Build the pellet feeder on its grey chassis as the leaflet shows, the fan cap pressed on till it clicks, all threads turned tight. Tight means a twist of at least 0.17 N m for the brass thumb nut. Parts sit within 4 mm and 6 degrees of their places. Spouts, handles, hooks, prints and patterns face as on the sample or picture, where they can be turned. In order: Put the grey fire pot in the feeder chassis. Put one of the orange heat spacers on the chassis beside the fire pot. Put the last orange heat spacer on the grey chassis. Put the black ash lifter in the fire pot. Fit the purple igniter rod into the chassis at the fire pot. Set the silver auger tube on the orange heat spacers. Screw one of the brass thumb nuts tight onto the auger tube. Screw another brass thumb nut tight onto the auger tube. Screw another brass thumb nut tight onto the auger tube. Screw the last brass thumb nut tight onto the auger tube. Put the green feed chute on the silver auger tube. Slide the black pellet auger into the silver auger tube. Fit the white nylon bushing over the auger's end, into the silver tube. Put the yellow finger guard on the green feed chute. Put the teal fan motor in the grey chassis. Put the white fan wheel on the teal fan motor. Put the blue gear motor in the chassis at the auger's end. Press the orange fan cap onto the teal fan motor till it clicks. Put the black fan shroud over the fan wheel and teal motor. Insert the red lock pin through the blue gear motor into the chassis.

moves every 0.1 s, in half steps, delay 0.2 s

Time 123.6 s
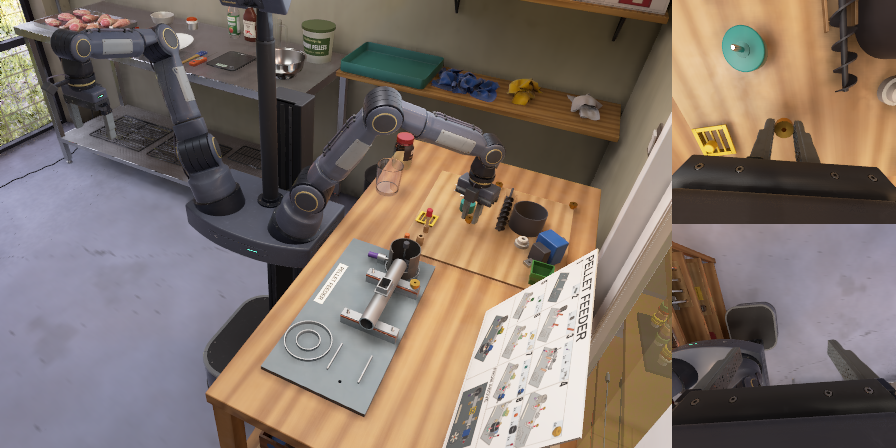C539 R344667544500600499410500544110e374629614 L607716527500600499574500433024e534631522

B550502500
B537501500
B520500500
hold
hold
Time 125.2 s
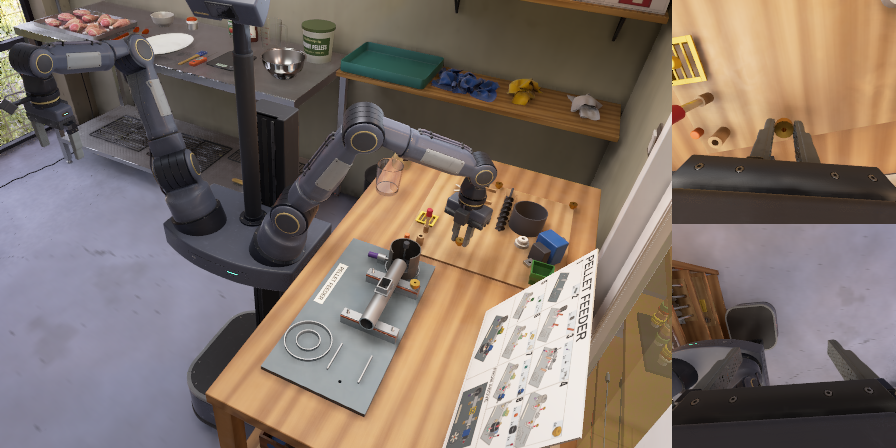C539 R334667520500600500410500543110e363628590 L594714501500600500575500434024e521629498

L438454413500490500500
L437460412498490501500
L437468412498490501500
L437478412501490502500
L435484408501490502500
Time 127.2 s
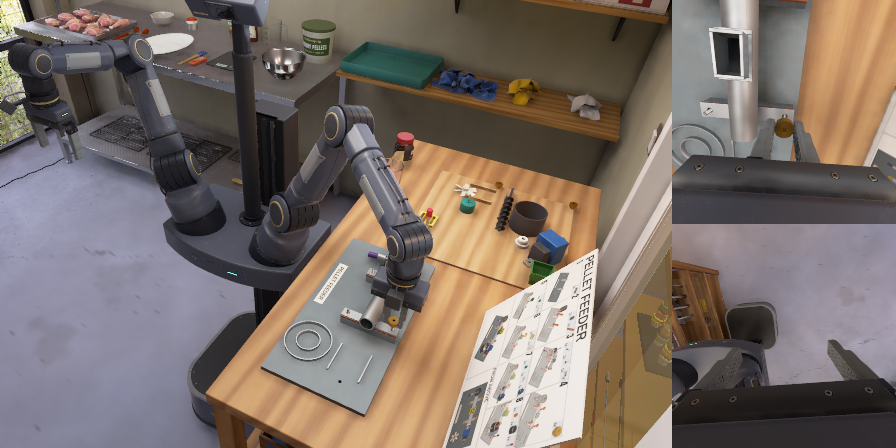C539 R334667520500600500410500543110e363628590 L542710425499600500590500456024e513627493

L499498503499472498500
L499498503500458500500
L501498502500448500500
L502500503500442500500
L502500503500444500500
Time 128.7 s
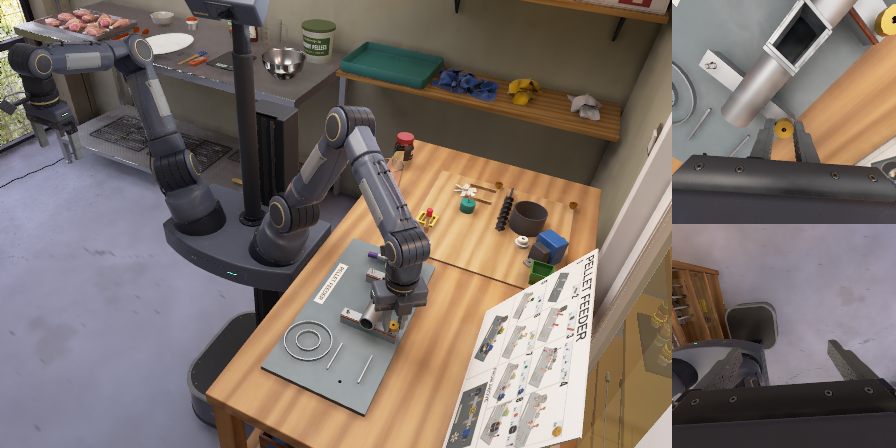C539 R334667520500600500410500543110e363629589 L542714425500600500598500519024e514627493

L501500502500548500500
L501500502500596500500
L501500502500620500500
L499500503500620500500
L499500503500622500500
L499500503500622500500
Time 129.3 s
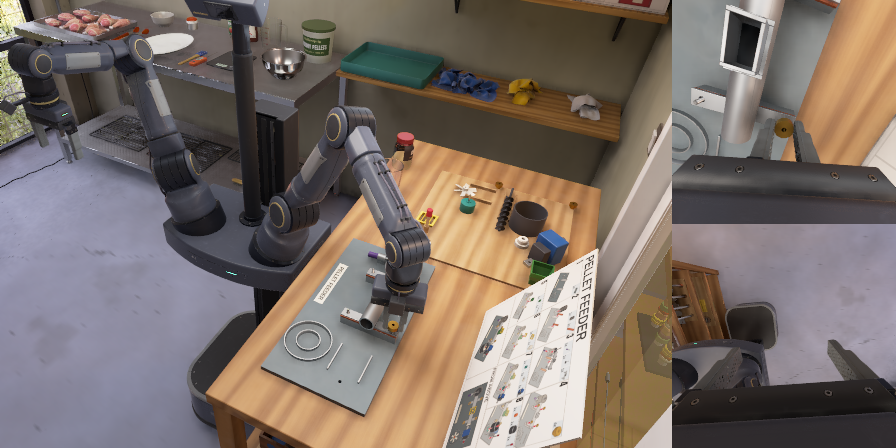C539 R334667520500600500410500543110e363629590 L542714425500600499594500467024e514627493

L499500503500620500500
L499500503500622500500
L499500503501622502500
L499500503501622502500
L499500503500620500500e511504503
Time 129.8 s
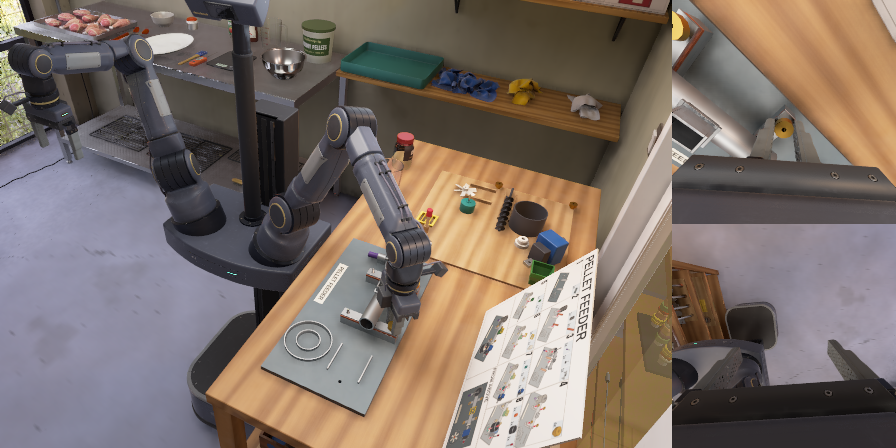C539 R334667520500600500410500543110e363629589 L543714425500600500516500401024e515627493

L499500503500622500500
L499500503501620502500
L499500503501622502500
L499500503500624500500
L499500503500624500500
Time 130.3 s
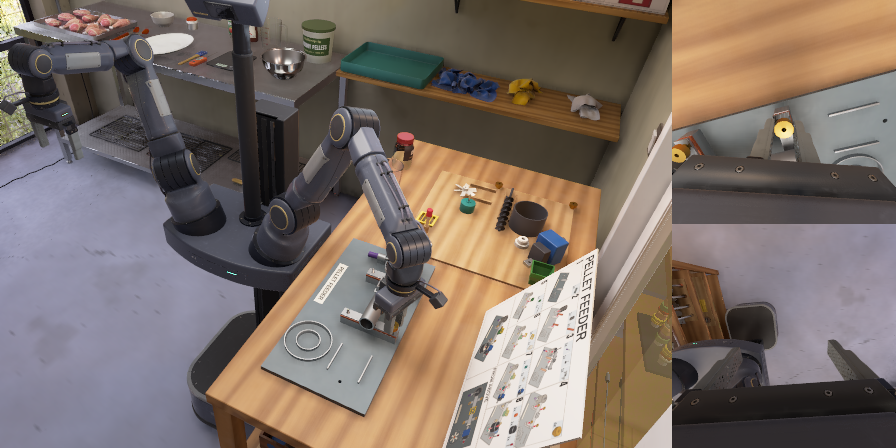C539 R334667520500600500410500543110e363628589 L542714425500600500421500439024e516628493

L500500504500622500500
L500500504500620500500
L500500504500622500500
L502500503500620500500
L502500503500622500500e509504504
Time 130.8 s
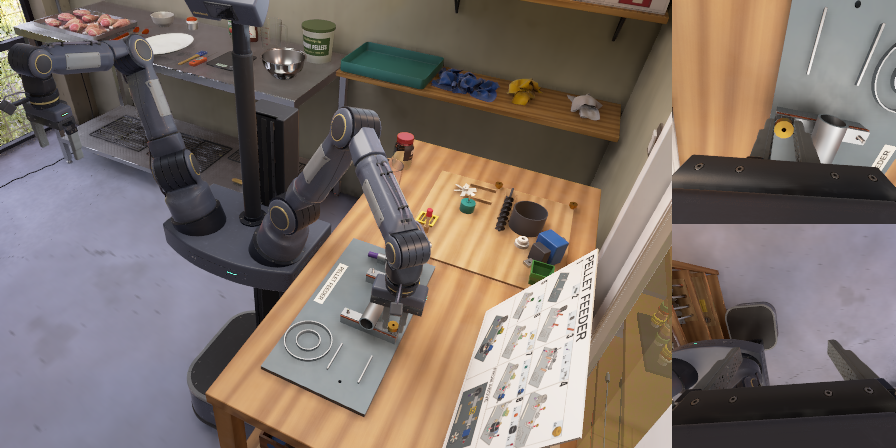C539 R334667520500600500410500543110e363628590 L542714425500600501409500542024e517628494

L501500502500622500500
L501500502500624500500
L501500502500622500500
L501500502500622500500
L501500502500622500510
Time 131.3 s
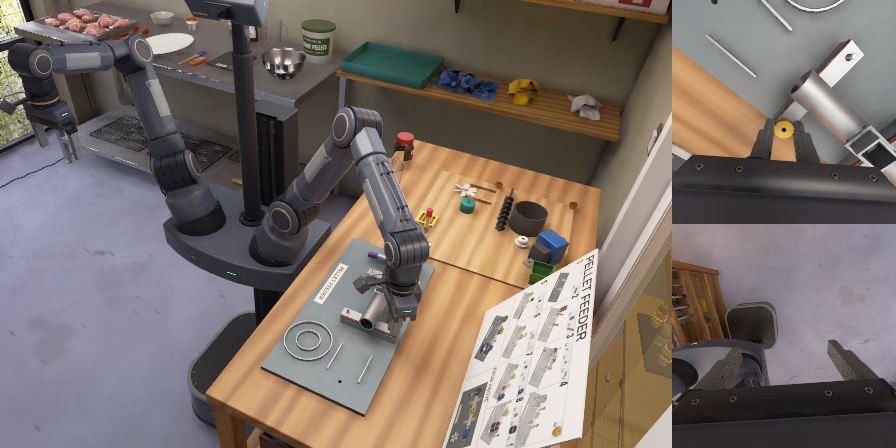C539 R334667520500600500410500543110e363629589 L542714425501600500493500600024e518629495

L501500502500622500508
L501500502500614500500
L501500502500572500500
L499500503500524500500
L499498503500458500500e505502502
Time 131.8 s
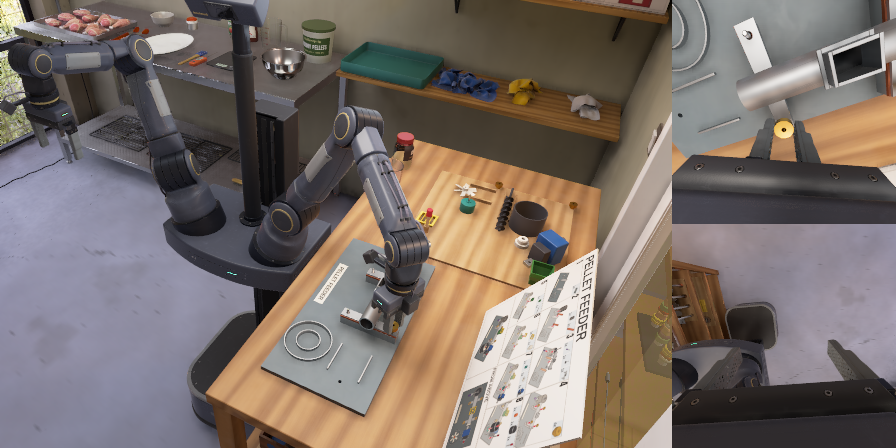C539 R334667520500600500410500543110e363629589 L542714425501600499583500556032e519629495

L498498501500410500500
L501498502500384500500
L500500500500382500500
L500498500500378500500
L501498502500380500500
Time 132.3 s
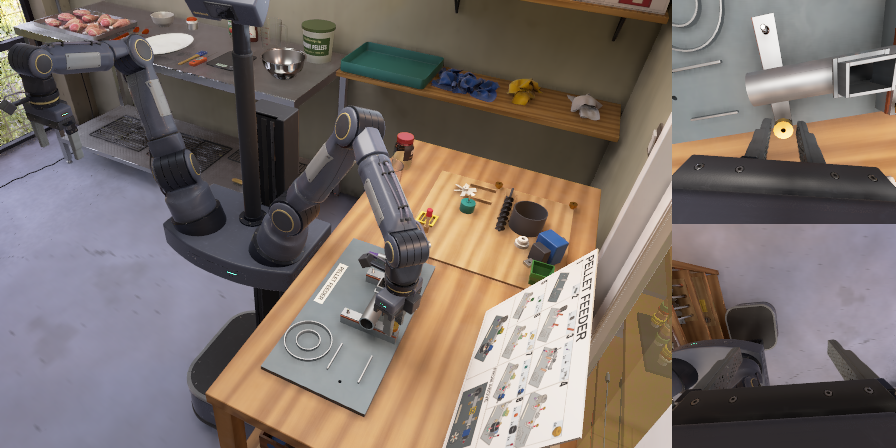C539 R334667520500600500410500543110e363629589 L542714425501600500557500582032e519629495

L499498503500378500500
L499500503500378500500
L499500503500380500500
L501498502500380500500
L501498502500380500500
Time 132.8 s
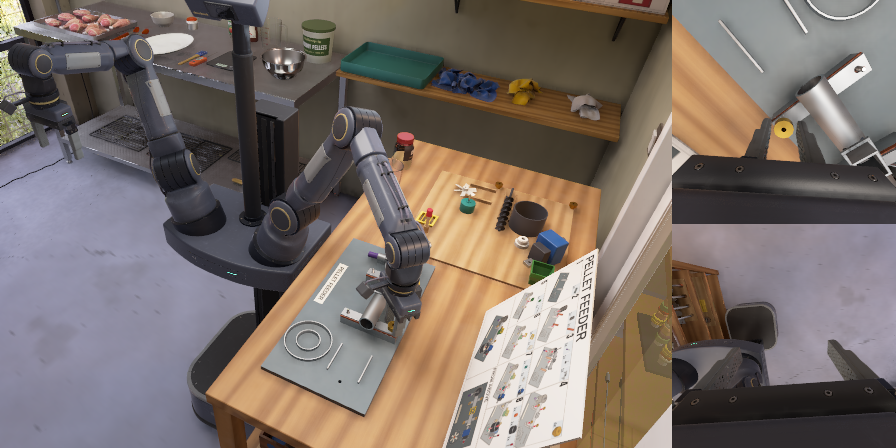C539 R334667520500600500410500543110e363629589 L542714425500600501456500590032e518628494

L501498502500380500500
L498498501500382500500e502500499
L498498501500382500500
L501500502500378500500
L499500503500382500500
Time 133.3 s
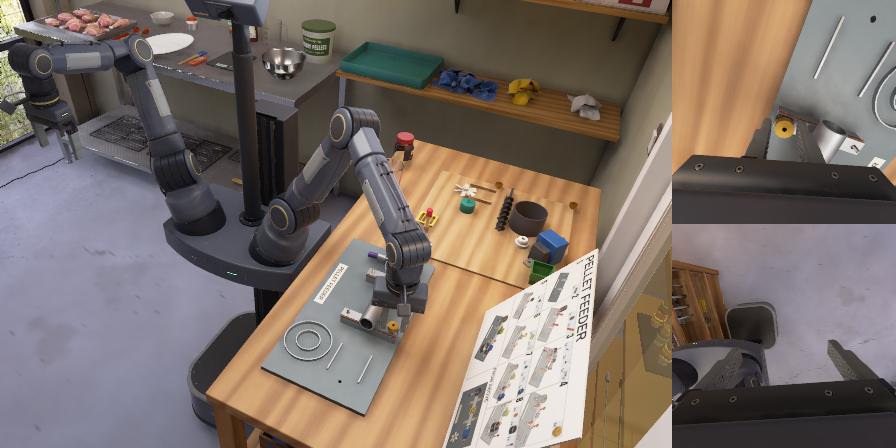C539 R334667520500600500410500543110e363629589 L542714425500600500400500507032e517628494

L499498503500382500500
L499498503500380500500
L501498502500380500500
L501500502500380500500
L500500500500380500500
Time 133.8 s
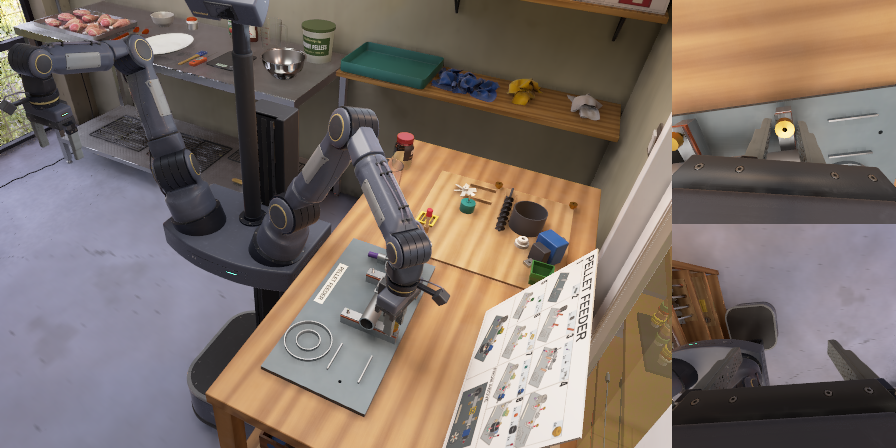C539 R334667520500600500410500543110e363628590 L542714425500600500446500416032e516628493

L498500501500382500500
L499498503500382500500
L499498503500382500484e500500504
L501498502500380500500
L501500502500388500500
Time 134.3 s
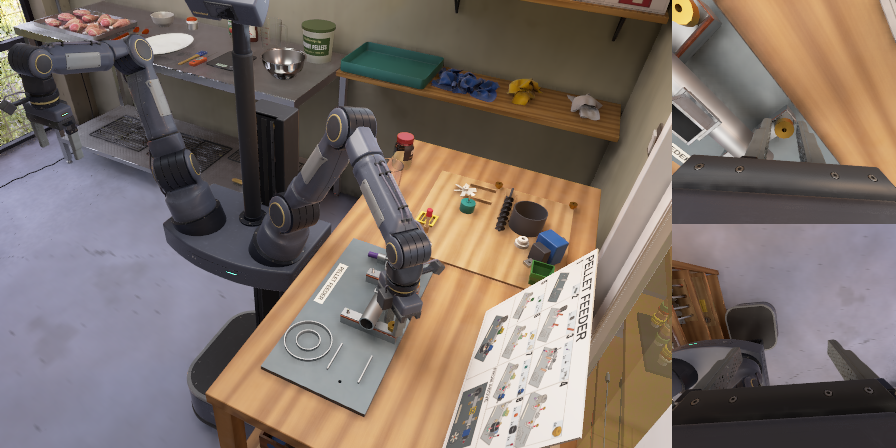C539 R334667520500600500410500543110e363628590 L542714425499600500547500412032e514627493

L500498500499426498500
L499498503499472498500
hold
L499498503
L499498503500500500492
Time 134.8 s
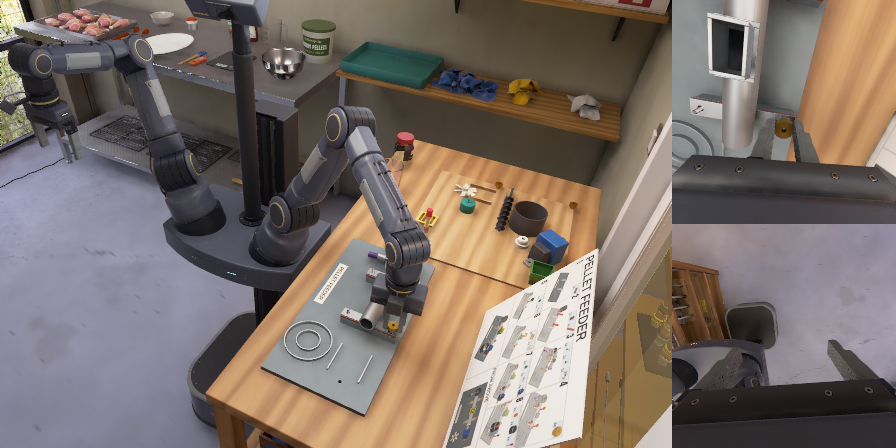C539 R334667520500600500410500543110e363629589 L542714425500600499594499467023e514627493

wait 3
L499498503500548500500
L499498503500594500500
L499498503500616500500
L499498503500620500500
L499498503500622500500
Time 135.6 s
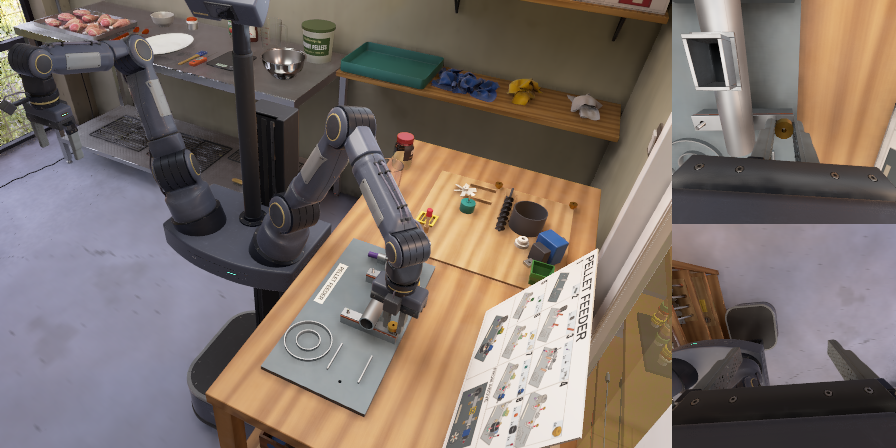C539 R334667520500600500410500543110e363629589 L543714425500600499580499440022e514627493

L499498503500622500500
L499498503500620500500
L499498503500620500500e510504501
L499498503500620500500
L499498503500620500500
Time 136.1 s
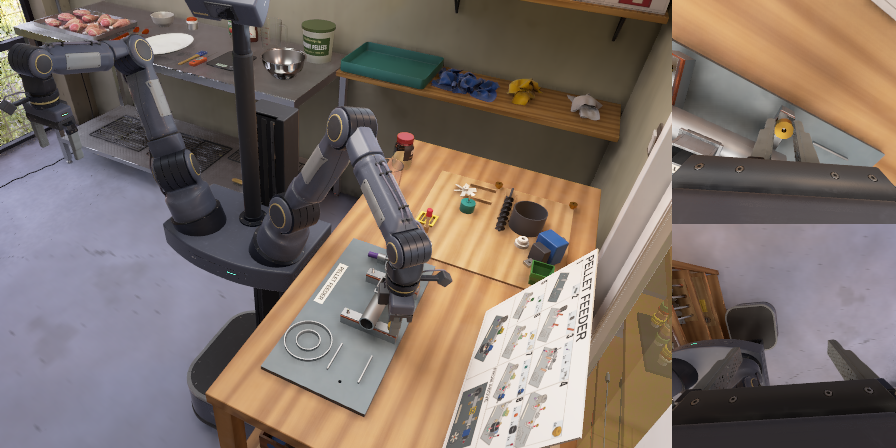C539 R334667520500600500410500543110e363629589 L543714425499600499487499401022e515627493

L499498503500620500500
L499498503500620500500
L500498504500622500500
L500498504500620500500
L500498504500622500500
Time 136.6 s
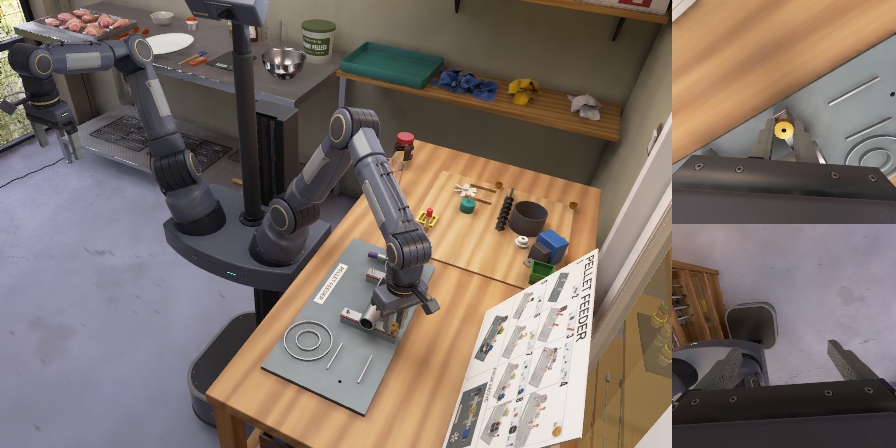C539 R334667520500600500410500543110e363629589 L542714425500600500407500463022e516628493

L500498504500618500500e509502504
L500498504500618500500
L500498504500618500500
L502498503500622500500
L502498503500618500500
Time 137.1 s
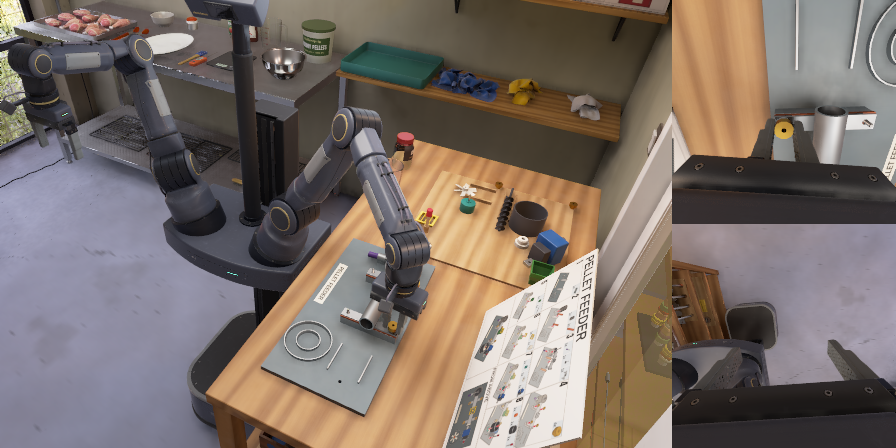C539 R334667520500600500410500543110e363628589 L542714425500600501421500562022e518628494

L502498503500618500500
L502498503500620500500
L502498503500620500500
L501498502500618500510e510504506
L501498502500620500500
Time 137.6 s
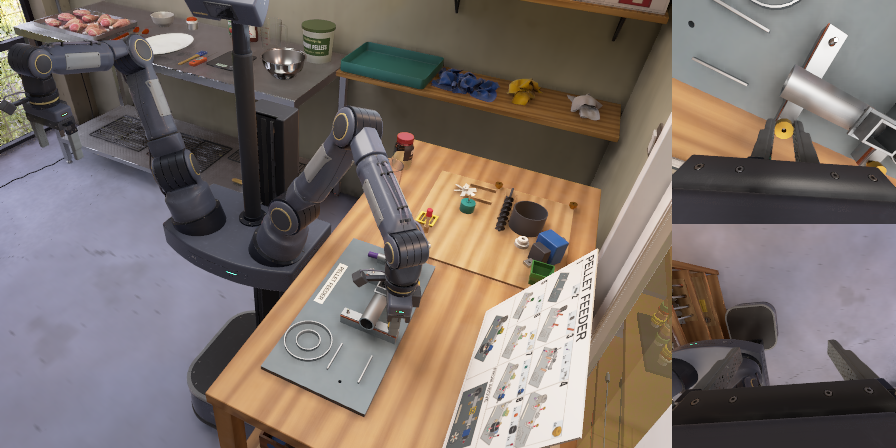C539 R334667520500600500410500543110e363628590 L542714425501600500517500599022e518628495

L501498502500610500500
L501498502500574500500
L501498502500520500500
L499498503500458500500
L498500501500410500500
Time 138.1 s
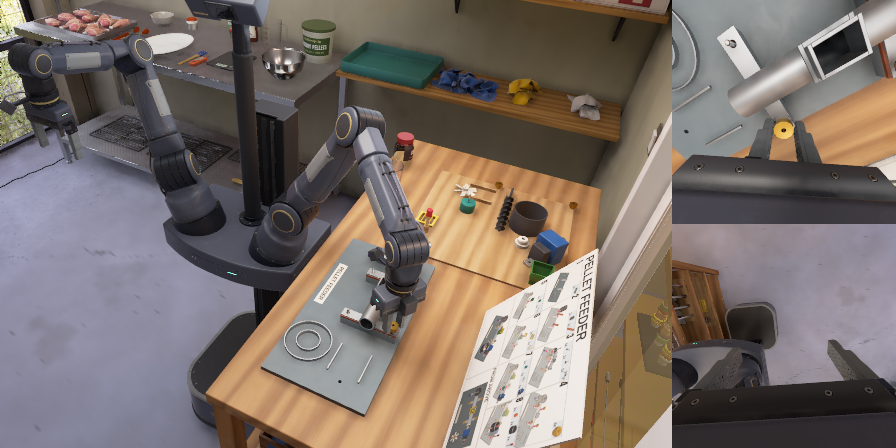C539 R334667520500600500410500543110e363628589 L542714425501600499589500546032e520629496

L498500501500386500500
L500498500500380500500
L501498502500380500500
L501498502500380500500
L499498503500378500500
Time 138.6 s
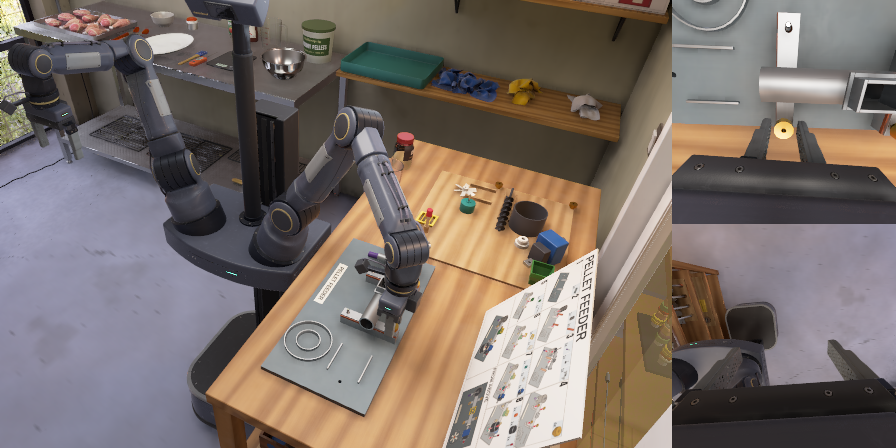C539 R334667520500600500410500543110e363628590 L542714425501600500538500592032e519629495

L499498503500380500500
L501500502500380500500
L501500502500380500500e503502498
L501498502500380500500
L501498502500380500500
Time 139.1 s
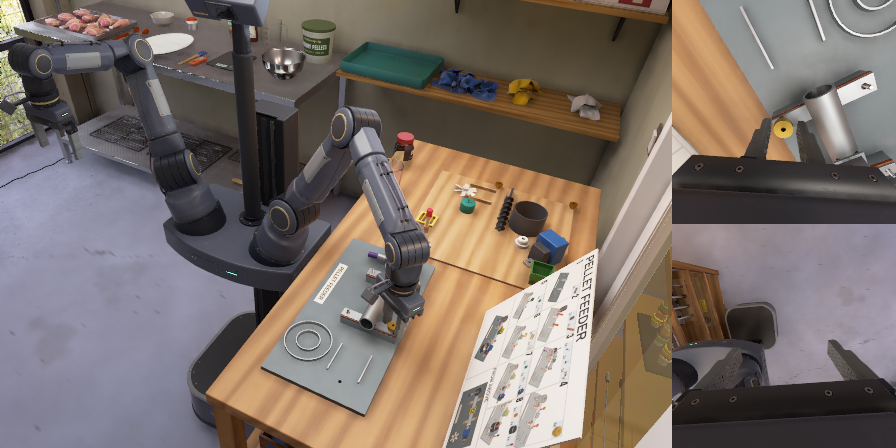C539 R334667520500600500410500543110e363628590 L542714425500600500438500579032e517628494

L498498501500378500500
L498498501500380500500
L499498503501380502500
L501500502500382500500
L501500502500380500500
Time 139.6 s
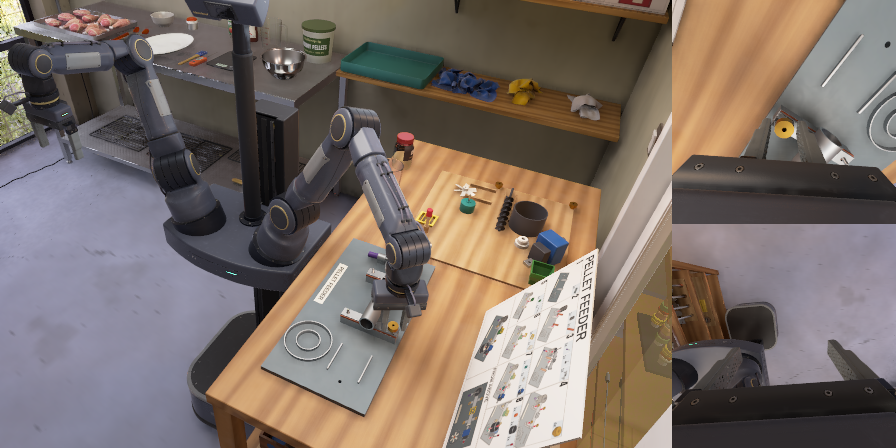C539 R334667520500600500410500543110e363628590 L542714425500600501401500484032e517628493

L499498503500380500500
L499498503500382500500
L499500503500380500500
L501500502500380500500
L500498500500382500500e502500503
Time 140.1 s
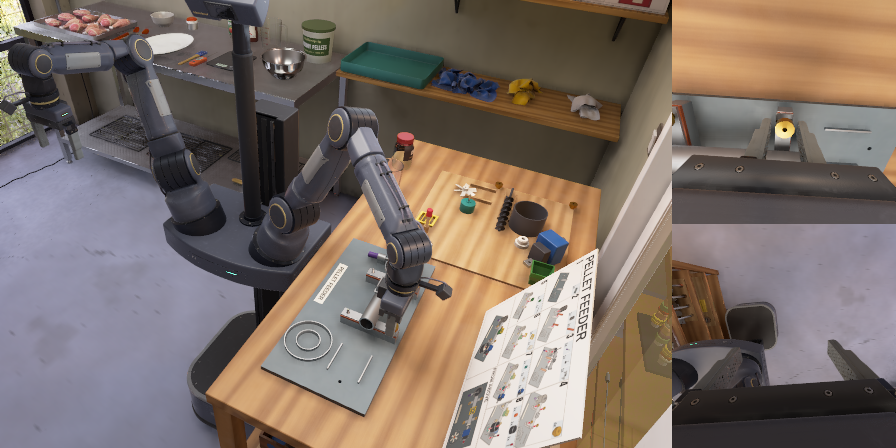C539 R334667520500600500410500543110e363628590 L542714425499600500464500407032e515628493

L500498500500380500500
L499500503500380500483
L499500503500378500500
L499498503500388500500
L500498500500426500500
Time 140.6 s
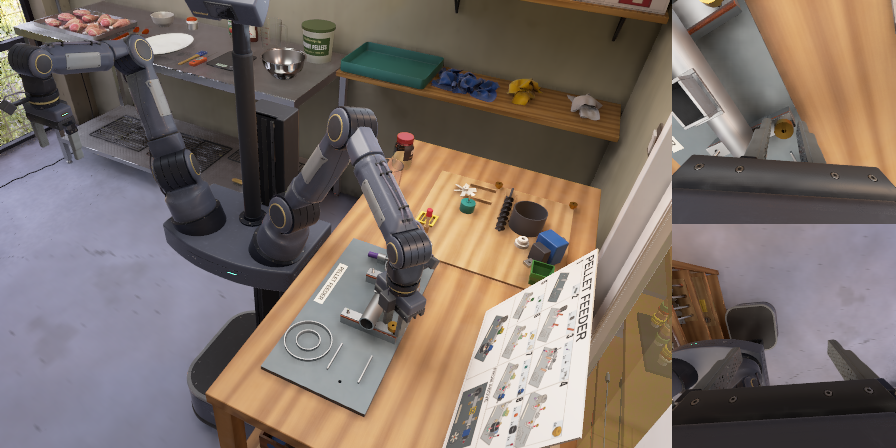C539 R334667520500600500410500543110e363628590 L543714425499600499564500423032e515627493

hold
hold
L499498503500500500500
hold
hold
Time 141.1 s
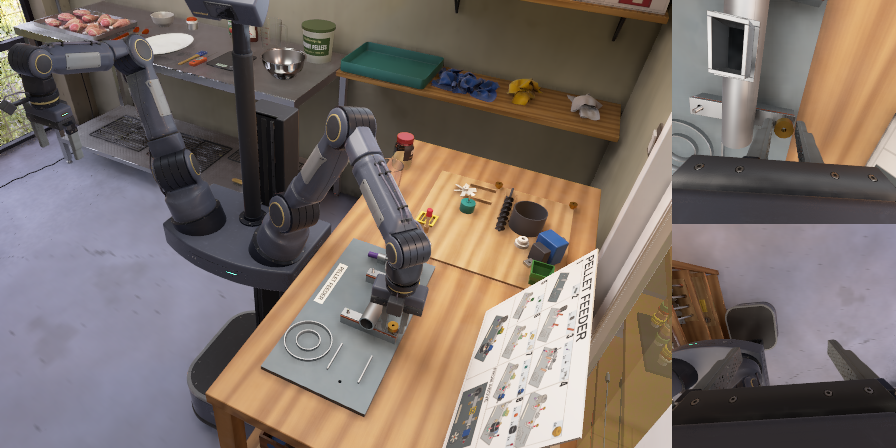C539 R334667520500600500410500543110e363628590 L542714425500600499594500467023e514627493

L499498503500500500492
hold
L499498503500526500500
L499498503500570500500
L499498503500604500500
L499498503500618500500
L499498503500620500500
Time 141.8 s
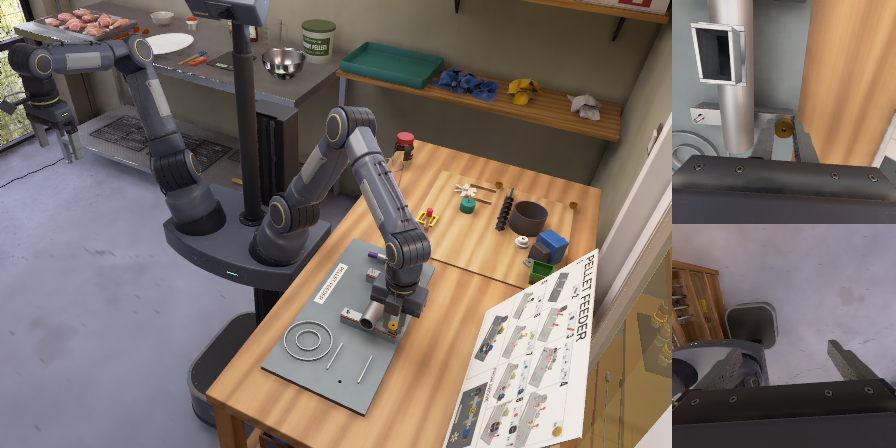C539 R334667520500600500410500543110e363628590 L542714425500600499585500448022e514627493

L501498502500620500500
L501498502500620500500
L501498502498618501500e509504504
L501498502498618501500
L501498502500616500500
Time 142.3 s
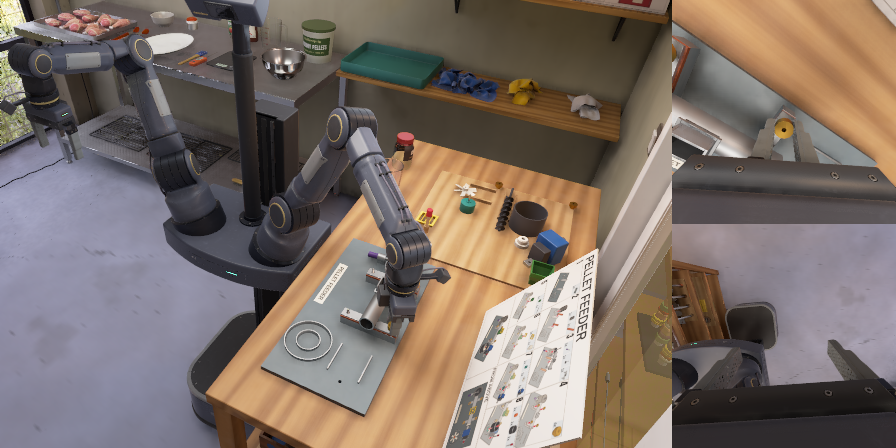C539 R334667520500600500410500543110e363628590 L542714425499600500498500400022e515628493

L501498502500620500500
L501498502498618501500
L501498502498620501500
L501498502500618500500
L501498502500618500500
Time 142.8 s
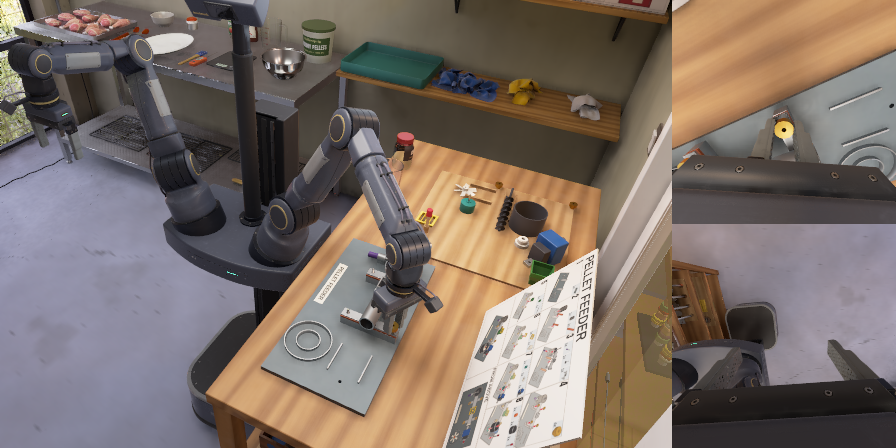C539 R334667520500600500410500543110e363629589 L542714425500600501412500452022e516628493

L501498502500620500500
L501498502500620500500e509502504
L501498502500620500500
L499498503500618500500
L499498503500620500500
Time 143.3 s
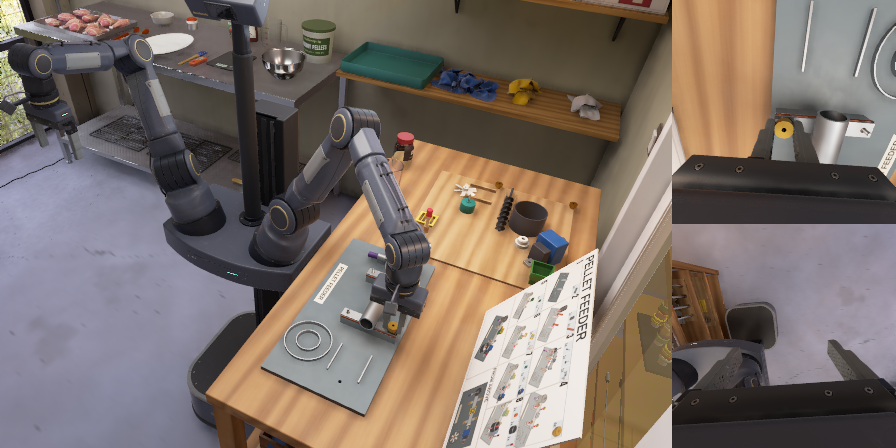C539 R334667520500600500410500543110e363629589 L542714425500600501415500553022e517628494

L499498503500620500500
L499498503500618500500
L499498503500618500500
L499498503500618500500e510504506
L499498503500620500500
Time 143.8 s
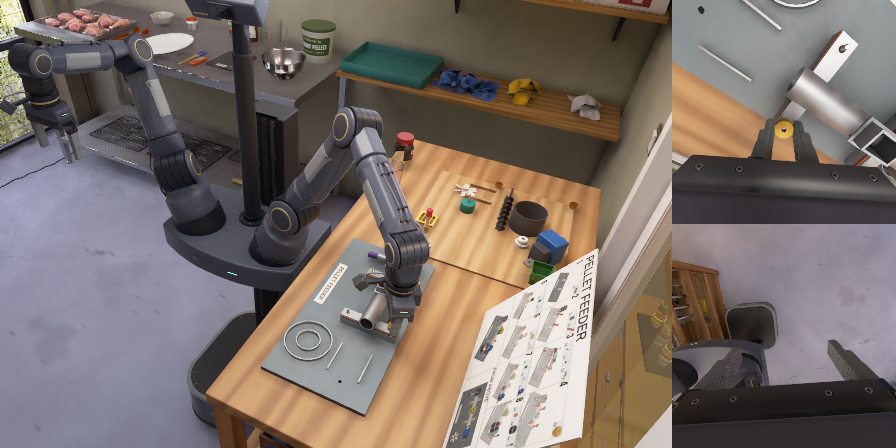C539 R334667520500600500410500543110e363628589 L542714425501600500504500600022e518628495

L499498503500618500500
L499498503500596500500
L499498503500554500500
L501498502
hold
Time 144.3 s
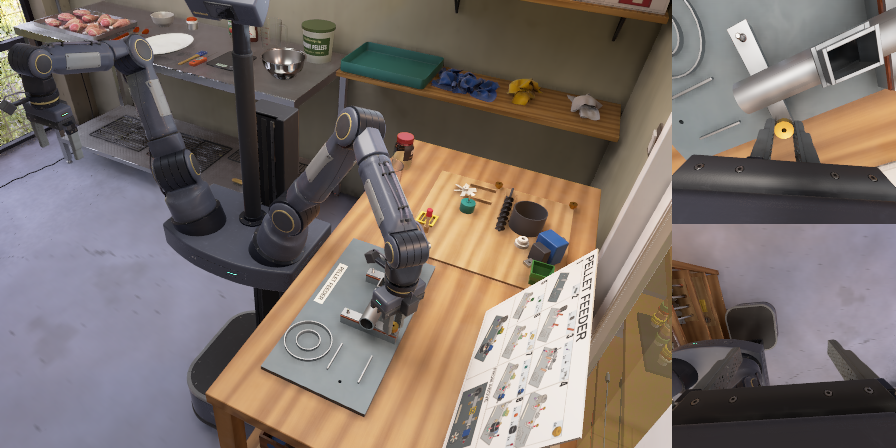C539 R334667520500600500410500543110e363628589 L542714425501600500585500553024e520629496

hold
L501498502500502500511
hold
hold
hold
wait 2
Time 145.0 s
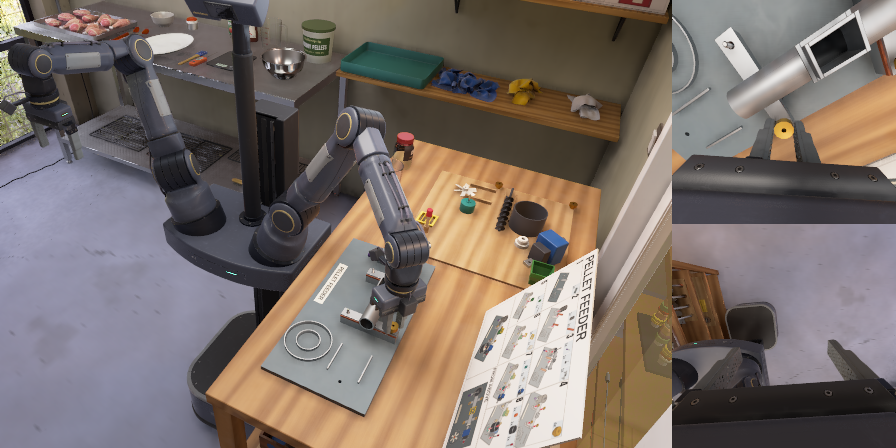C539 R334667520500600500410500543110e363628590 L542714425501600500589500546032e520629496

hold
hold
L499478503
L502456503500498500506
L519450510500490500500
L543462519500478500500
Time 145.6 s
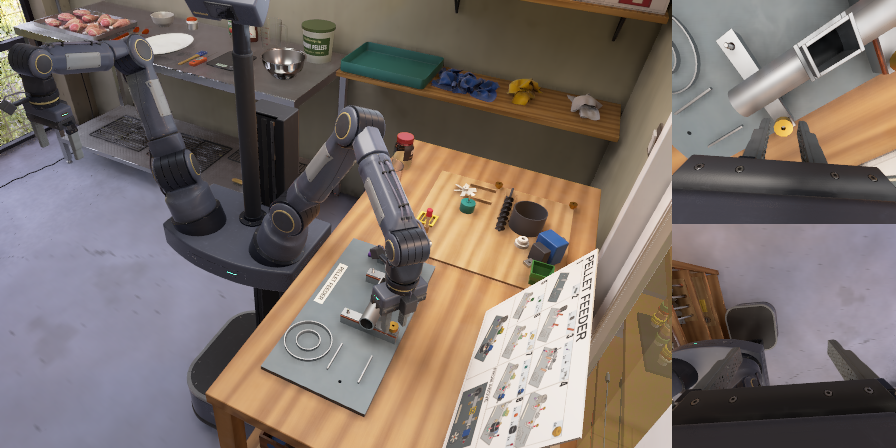C539 R334667520500600500410500543110e363629590 L542712425501600500589500546034e519629496

L571492529500464500500
L590518534500454500500
L599530538500448500500
L603532541500448500500
L598530539500450500500
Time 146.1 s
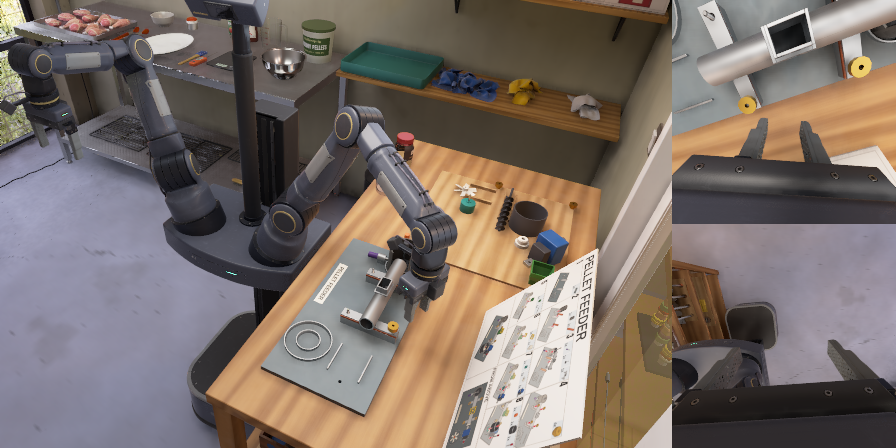C539 R334667520500600500410500543110e363629589 L558709431501600500573500569040e519629497

L591528536500452500500
L574524530500462500500
L553516521500474500500
L527508512499486498500
hold
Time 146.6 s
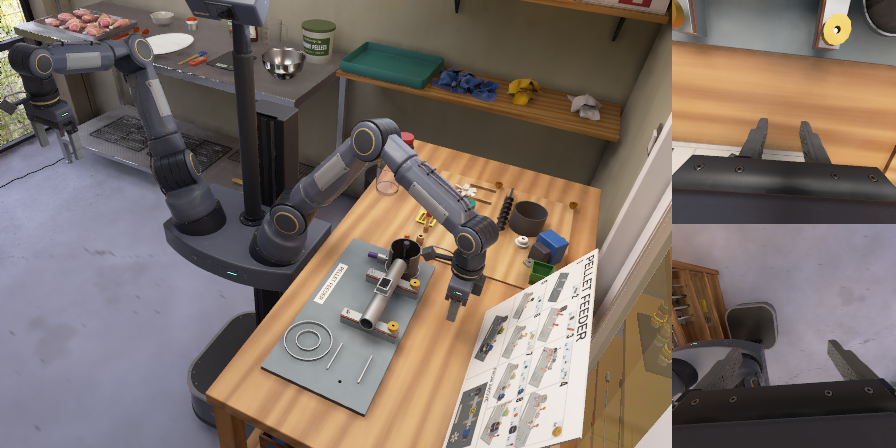C539 R334667520500600500410500543110e363628589 L581716440500600500540500591040e529635495

hold
hold
hold
hold
L498498501 B498500505
B492498519
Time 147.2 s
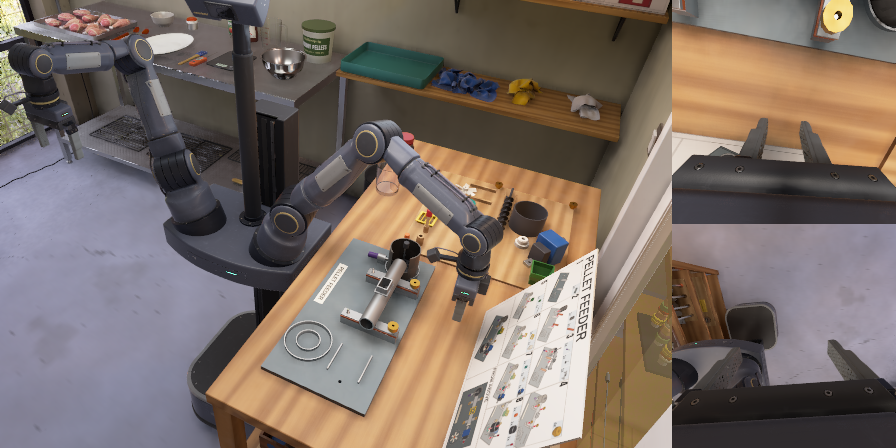C539 R334667520500600500410500543110e363629589 L583717441501600500536500593040e530636495

B483496538
B477494553
B476495556
B478495550
B485497533
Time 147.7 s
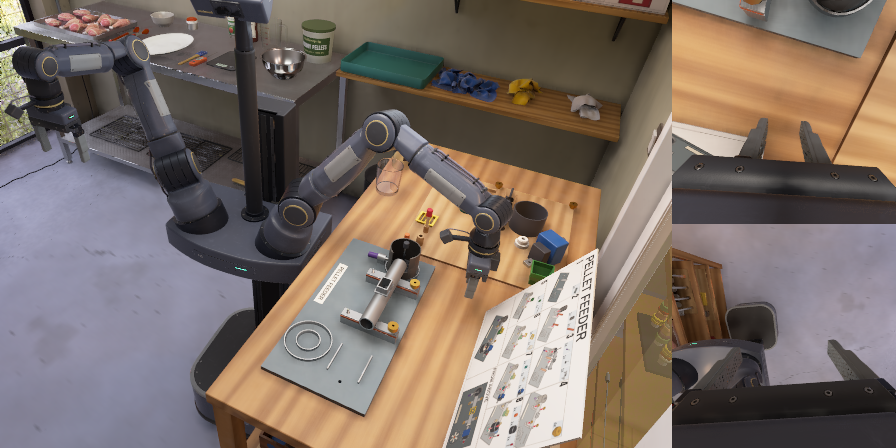C539 R339667515500600500406500533110e361629588 L596717464501600500526500597040e536636509

B493498517
B493500517
B487500531
B479500547
B475499555
